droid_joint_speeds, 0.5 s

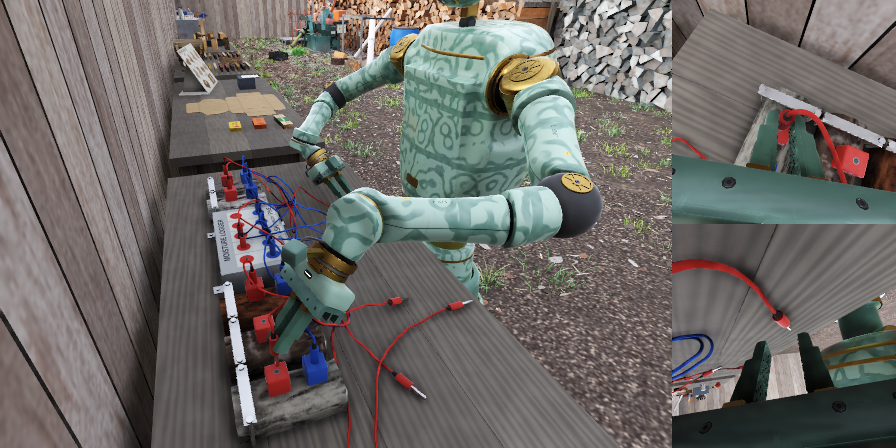R joints 50 52 -75 108 130 -78 117, 294 -123 57, -43 62 -65, -82 -57 0, 28. L joints 59 60 -57 86 65 -67 59, 615 451 149, 63 15 -76, 21 -98 -2, 12. Torso joints 384. Base. Camera 671 848 578, -29 -81 -51, -94 33 0

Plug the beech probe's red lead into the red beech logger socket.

[0.00, 0.00, 0.00, 0.00, 0.00, 0.00, 0.00, 0.74, -0.01, -0.02, 0.00, -0.02, -0.02, 0.02, -0.01, 1.00, 0.000, 0.000, 0.000, 0.000]
